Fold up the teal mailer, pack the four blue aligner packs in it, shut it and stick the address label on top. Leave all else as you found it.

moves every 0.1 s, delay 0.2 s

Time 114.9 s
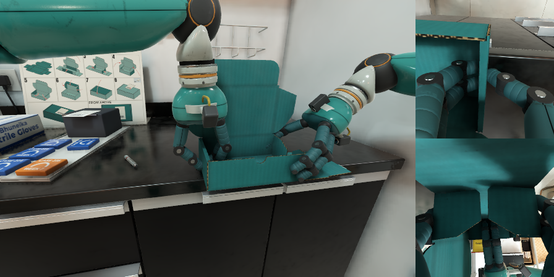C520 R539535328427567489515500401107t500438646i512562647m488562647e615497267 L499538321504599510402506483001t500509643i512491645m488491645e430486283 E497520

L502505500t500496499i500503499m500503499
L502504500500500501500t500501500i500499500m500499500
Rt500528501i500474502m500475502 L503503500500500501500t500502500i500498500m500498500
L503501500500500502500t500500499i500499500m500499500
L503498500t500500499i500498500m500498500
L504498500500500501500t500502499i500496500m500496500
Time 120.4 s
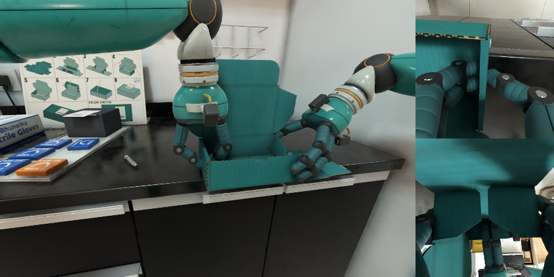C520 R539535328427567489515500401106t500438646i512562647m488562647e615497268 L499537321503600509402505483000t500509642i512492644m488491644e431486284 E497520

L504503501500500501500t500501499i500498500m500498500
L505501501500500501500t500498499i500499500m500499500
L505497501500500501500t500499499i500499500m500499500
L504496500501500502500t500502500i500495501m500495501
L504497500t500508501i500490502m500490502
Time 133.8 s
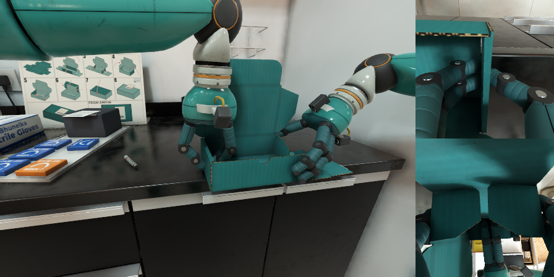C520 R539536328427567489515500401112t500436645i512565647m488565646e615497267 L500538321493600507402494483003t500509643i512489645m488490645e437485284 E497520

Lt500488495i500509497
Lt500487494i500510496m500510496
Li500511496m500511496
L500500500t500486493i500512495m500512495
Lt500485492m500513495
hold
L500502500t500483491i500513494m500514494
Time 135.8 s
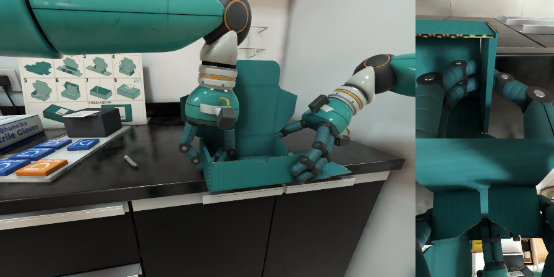C520 R539536328427567489515500401108t500438646i512563647m488563647e615497267 L500538321487599506402488483000t500508643i512491645m488491645e440484285 E497520

Rt500529500 L499492499505501491500t500501500i500499500m500499500
L499488500508500487500
L499488500510497486500e469502495
L499490499511493488500t500499499
Rt500527501i500478502m500477502 L499492499511491490500
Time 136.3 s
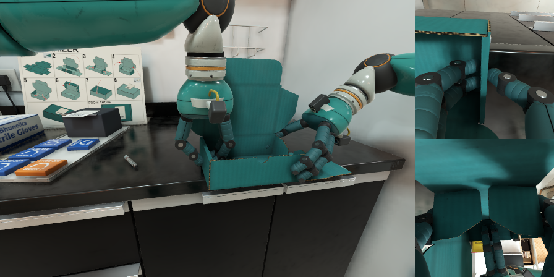C520 R539536328427567489515500401107t500439646i512563647m488563647e615497267 L500535321498599513401501483005t500511644i512489645m488489645e433485284 E497520

L499494499511490491500t500498499m500501499
Rt500525501i500479502m500478502 L499496499513491492500
Rt500524501i500480502m500479502 L498497499514492494500
L499497499515493495500m500503498
Ri500481502 L499497498516493496500t500498499m500505498
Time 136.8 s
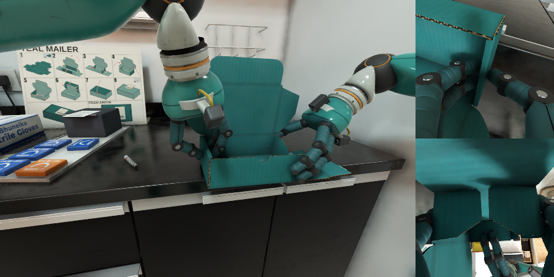C520 R539535328426567489515500401107t500439646i512563647m488563647e615497267 L500531321513591538408526471006t500511643i512489645m488487646e421488281 E497520

Rt500523502m500480503 L499498498517494497500t500497499m500506498
L499499498517494498500m500507497
L499499498517495498500m500509497
L500499498517496499500m500510496
Rt500525502 L500499498518496501500m500511496
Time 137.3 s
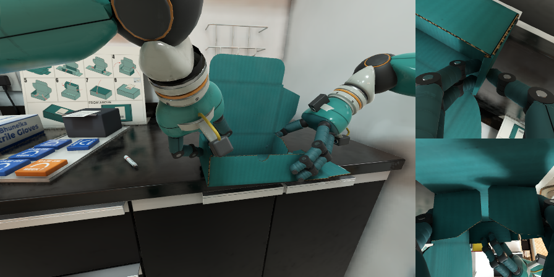C520 R539535328426566489515500401107t500439646i512563647m488563647e615497267 L499530320513575565414541470007t500510643i512489645m488484647e418493278 E497520

Rt500526501m500479502 L500499498518496502500t500497499m500513495
L500500498518496502500
Ri500480502m500478502 L500502497514498502500t500504502i500502501m500498501
L497503498t500505502m500492503e501502500
L496503499t500505502i500503501e497499500
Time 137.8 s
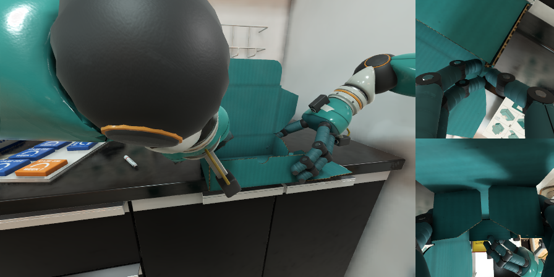C520 R539536328427567489515500401107t500439646i512563647m488563647e615497267 L499529320507550586414547479001t500510643i512489645m488495643e421498277 E497520

Lt500497499i500502499m500501500e498499500
Rt500513502i500490502m500489502 Lt500487494i500510495m500510496
Rt500501500i500500501m500500501 Lt500479489i500517491m500517493
Rt500499500i500502500m500501500 Lt500481490i500519491m500516493
Rt500499500 Li500519491
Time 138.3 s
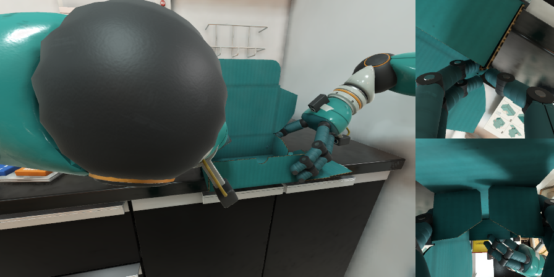C520 R539536328427567489515500401108t500438646i512564647m488564647e615497267 L498529319507548588414547481000t500506642i512489646m488493644e420499277 E497520

Rm500499500 Lt500487493
hold
Li500519492
hold
Lm500509496
Lt500486493i500519491
Rt500502501
R500500499m500499501 Lm500510495
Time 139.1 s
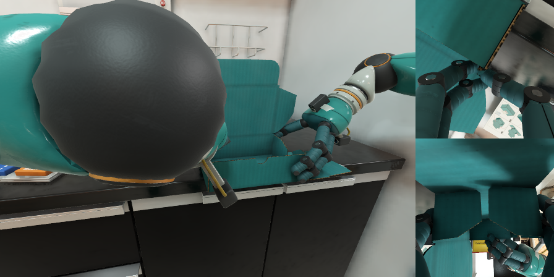C520 R539536328427567489515500401112t500436646i512565647m488565647e615497267 L498529319506548588414547480000t500504641i512490646m488498643e420499277 E497520

L500500500t500485492i500520491
hold
Rt500502500 Li500520490
Rt500501500m500499500
Rt500504501i500497501m500497501 L500500500500501500500
Rt500508501i500494501m500494501 L499500501500506500500t500487493i500518491m500508496
Rm500494501 L499500502500513500500t500488494i500517492m500507497
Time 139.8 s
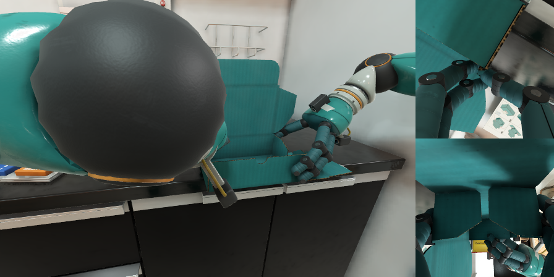C520 R539536328427567489515500401112t500436646i512565647m488565647e615497267 L498529319507548588414547481000t500504642i512490646m488498643e420499277 E497520

Rm500494501 L498500502500516500500t500489495
Rt500506501i500496501m500496501 L498500501500516500500t500490495i500516493m500506497
Rt500505501i500498501m500497501 L499500501500516500500
Rt500503500i500499500m500499500 L500500501500517500500m500506497e474482491
Rt500502500i500499500m500499500 L500500501500517500500t500491496
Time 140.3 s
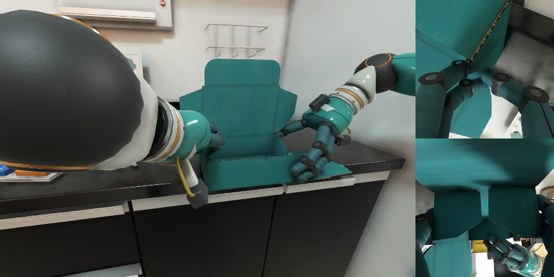C520 R539536328427567489515500401109t500437646i512564647m488564647e615497267 L498529320527548584412547502000t500504642i512490647m488498643e409495274 E497520

Rt500501500i500499500m500499500 L499499502500516500500
Ri500499500m500499500 L499501501500510500500i500518491
Rt500500501i500500499
Rm500500501
hold
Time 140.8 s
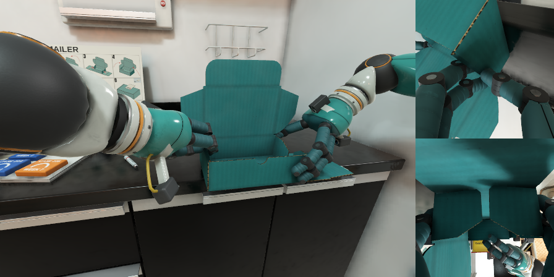C520 R539536328427567489515500401111t500437645i512565647m488565647e615497267 L498530320546547575415547523000t500504642i512488648m488498643e398487270 E497520

Ri500500501
Rm500498500
Rt500503500i500498501m500496500 L501499499
Rt500506501i500495501m500494501
Rt500508501i500493502m500493502 Lt500492497i500519491m500506498
Rt500506501i500495501m500494502
Rt500505501i500496501m500496501
Rt500504501
Rt500503500i500497500m500497500 L501501500
Rt500502500i500498500 L501503500
Rt500501500i500499500m500498501 L501504500
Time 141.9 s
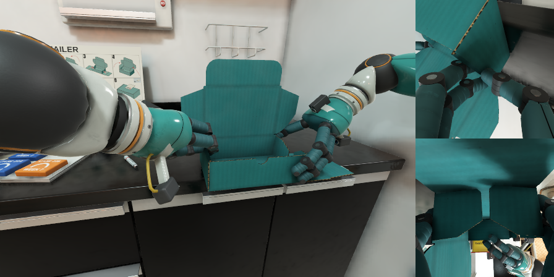C520 R539536328427567489515500401110t500438646i512565647m488565647e615497267 L498529320546547575415547523000t500504642i512488648m488498644e398487270 E497520

Rm500499501 L501506500
Rt500501500
Rt500499500i500500501m500499500 L501506499i500520490
hold
hold
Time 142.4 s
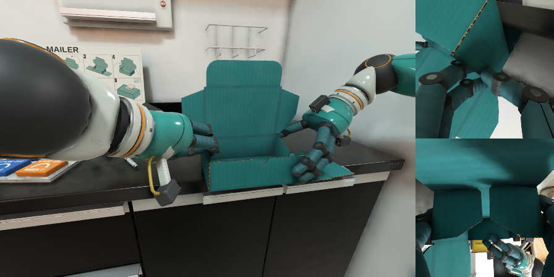C520 R539536328427567489515500401111t500437646i512565647m488566647e615497267 L498530320546547575415547523000t500504642i512488648m488498644e398488270 E497520

Rt500502500i500498500m500498501
Rt500504501i500497500m500497501 L501504500t500485492i500526485m500511494
Rt500505501i500496500m500496501 L501501500t500480488i500530482m500516491
Rt500504501 L501499499499497500500t500479487i500532481m500517490
Rt500503501i500497501m500497501 L503499499499491500500
Rt500502501i500498501m500498501 L504499499500486500500t500489494i500517492m500508496
Rt500501500i500499500m500499500 L504499499500484500500t500501500i500499500m500499500e527512512
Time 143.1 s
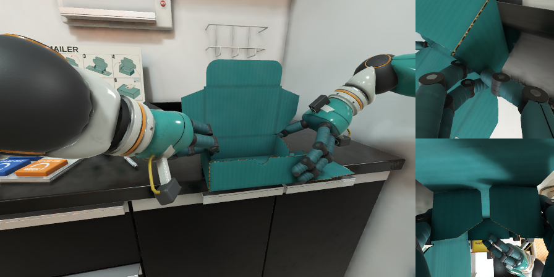C520 R539536328427567489515500401110t500437646i512565647m488565647e615497267 L498530320545547576415548521000t500504642i512489648m488500643e399489270 E497520

L503499500500488500500i500498500m500498500
Rt500501500 L502499500500494500500
Rt500501500
Lm500501500
Rt500501500m500500501
